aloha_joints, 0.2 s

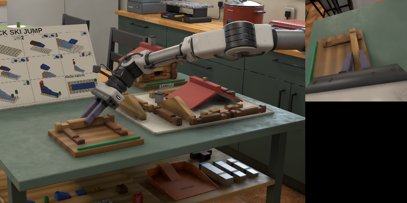R joints -63 96 119 60 122 58 -91, 811 545 47, 21 71 -67, 96 -28 0, 21. Torso joints 637. Base. Camera -326 1529 545, 63 -72 -28, -75 -67 2
[-1.091, 1.670, 2.070, 1.039, 2.129, 1.014, -1.582, 0.19, 0.637, 0.000, 0.000, 0.000]

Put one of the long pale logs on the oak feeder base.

[-1.092, 1.669, 2.071, 1.041, 2.132, 1.014, -1.585, 0.00, 0.637, 0.000, 0.000, 0.000]
